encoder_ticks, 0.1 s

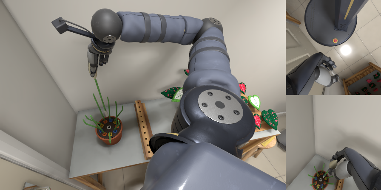R joints 91 76 -76 131 66 -87 99, 476 -295 1311, 15 30 -94, 78 -62 -8, 21, tips 15 33 125, 22 69 127, 3 69 127, -10 40 66, -21 39 59. L joints -6 9 -97 12 38 -13 16, -96 309 594, -61 52 -59, -40 44 80, 21, tips 15 -29 124, 21 -64 125, 4 -65 125, -12 -65 122, -28 -67 109. Torso joints 927. Base. Head -56 49. Camera 94 -65 1636, 37 -55 -75, -83 -56 0
3086,2910,1182,3534,2800,1063,3180,21,15,33,125,22,69,127,3,69,127,-10,40,66,-21,39,59,1975,2151,949,2180,2476,1899,2232,21,15,-29,124,21,-64,125,4,-65,125,-12,-65,122,-28,-67,109,927,0,0,2048,1411,2601

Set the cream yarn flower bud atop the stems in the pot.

3055,2936,1174,3555,2811,1168,3074,6,16,40,123,22,66,126,3,65,126,-10,40,66,-21,39,59,1975,2152,949,2182,2472,1898,2236,21,15,-29,125,21,-64,125,4,-65,126,-12,-65,122,-28,-67,109,927,0,0,2048,1411,2601
